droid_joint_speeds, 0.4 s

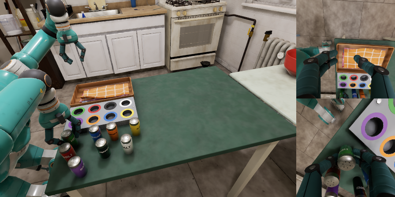R joints 144 72 -80 132 114 -87 46, 379 -121 48, 0 -1 -100, 71 71 -1, 30, tips 0 -24 145, 12 24 147, -12 23 147. L joints 146 98 -65 120 -53 113 64, 383 282 179, 0 0 -100, 100 1 0, 40, tips 0 29 145, 12 -28 147, -12 -28 146. Torso joints 221. Base. Camera 621 -524 480, 12 78 -61, 98 -20 -6

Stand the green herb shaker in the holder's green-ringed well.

[0.01, 0.00, 0.01, -0.01, 0.01, -0.01, 0.00, 0.88, 0.000, 0.000, 0.000, 0.000, -0.002, -0.001, 0.000, -0.003, -0.003, 0.00, 0.00, 0.00, 0.00, 0.00, 0.00, 0.00, 0.68, 0.000, 0.000, 0.000, 0.000, 0.000, 0.000, 0.000, 0.000, 0.000, 0.000, 0.000, 0.000, 0.000]
